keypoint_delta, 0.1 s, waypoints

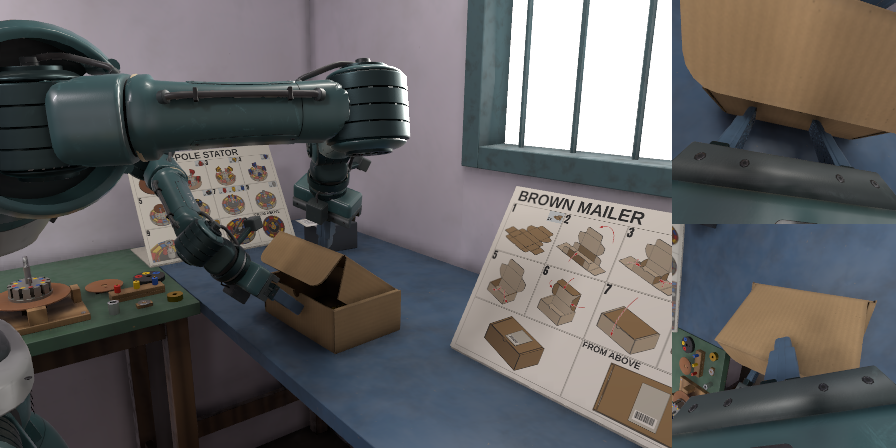R -24 283 968, -6 89 46, 86 28 -42, 0. L -104 391 952, 58 67 46, 62 1 -79, 74. Base. Camera 451, 0 25 97, 100 2 0

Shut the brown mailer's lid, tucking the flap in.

R499501500502500500502499500 L499499501475498532525499468 B500500500
